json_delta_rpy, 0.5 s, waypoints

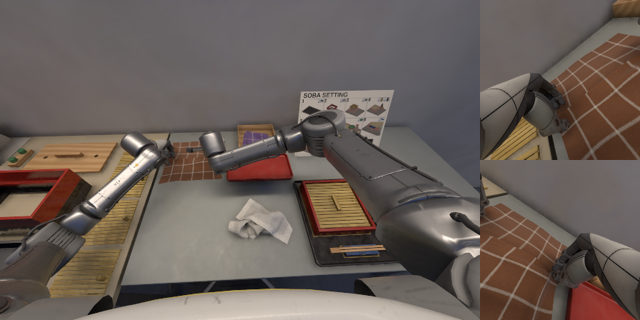R 656 85 857, 4 3 -100, 100 -8 4, 0, tips 17 43 134, 25 56 136, 6 55 135, -11 51 131. L 666 308 839, 0 -1 -100, -100 5 0, 31, tips 15 -27 134, 25 -74 136, 6 -74 135, -11 -75 131. Base. Head -3 50. Camera 133 -2 1453, 64 -3 -77, -5 -100 0

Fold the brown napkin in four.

{"right": {"position": {"x": 0.1, "y": 0.0, "z": -0.1}, "thumb": {"thumb_x": 1.0, "thumb_y": 13.0, "thumb_z": -4.1}, "index": {"index_x": -2.3, "index_y": -8.8, "index_z": -3.0}, "middle": {"middle_x": 0.2, "middle_y": -3.3, "middle_z": -1.3}, "ring": {"ring_x": 0.0, "ring_y": -0.1, "ring_z": 0.0}}, "left": {"position": {"x": 0.0, "y": 0.2, "z": -5.9}, "thumb": {"thumb_x": -0.2, "thumb_y": 0.3, "thumb_z": 0.0}, "index": {"index_x": 0.0, "index_y": 0.3, "index_z": -0.7}, "middle": {"middle_x": 0.0, "middle_y": 0.1, "middle_z": 0.0}, "ring": {"ring_x": 0.0, "ring_y": -0.4, "ring_z": 0.0}}, "base": {"forward": 0.2, "left": -0.1, "turn_left": 0.0}, "head": {"pan": 0.1, "tilt": 0.0}}
